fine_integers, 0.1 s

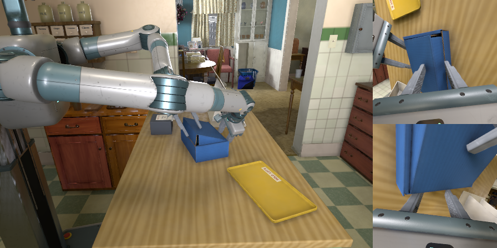R 766 -43 49, -4 58 -82, -7 81 58, 60. L 625 -44 110, 42 3 -91, -91 -7 -42, 55. Base. Camera 408 -941 523, 19 90 -39, 97 -22 -3
76577,-4261,4902,1220,-29713,-9438,5967,62528,-4378,10990,-20480,19018,-4164,5517,0,0,0

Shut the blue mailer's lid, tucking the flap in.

76828,-4453,4883,1039,-29742,-9455,5967,61973,-4448,10415,-21943,20343,-2126,5499,0,7,3
